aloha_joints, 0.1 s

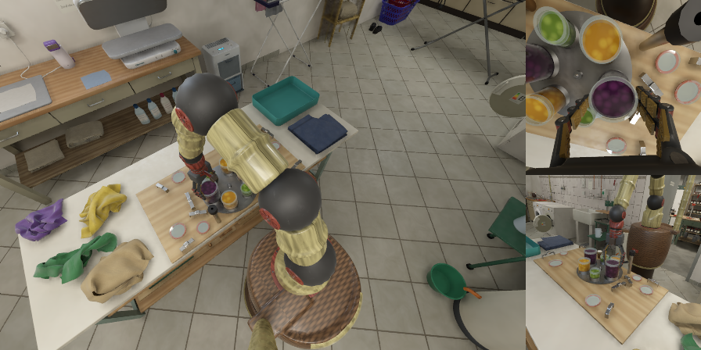R joints -9 25 31 96 0 28 -13, 562 87 122, 0 0 -100, -38 92 0, 90. Torso joints 327. Camera 35 152 1003, 42 -31 -85, -59 -80 0
[-0.161, 0.440, 0.541, 1.678, -0.003, 0.480, -0.232, 0.68, 0.327]

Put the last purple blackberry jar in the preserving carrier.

[-0.160, 0.443, 0.541, 1.676, -0.004, 0.481, -0.232, 0.77, 0.327]
